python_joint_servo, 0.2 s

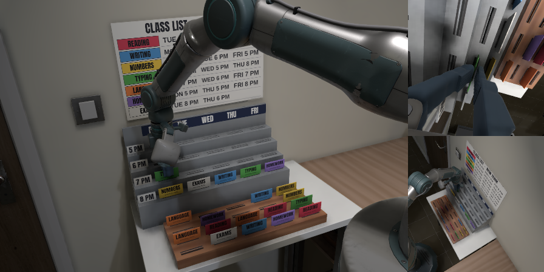R joints -11 66 63 -2 49 -68, 736 137 121, 4 -2 -100, -98 17 -5, 7. Torso joints 383. Camera -74 431 591, 81 -43 -39, -49 -87 -7
arm.servo_j([-0.200, 1.145, 1.092, -0.031, 0.862, -1.179])
arm.gripper.move(0.007)
torso.move(0.383)

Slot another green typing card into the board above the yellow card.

arm.servo_j([-0.200, 1.111, 1.110, -0.029, 0.876, -1.182])
arm.gripper.move(0.009)
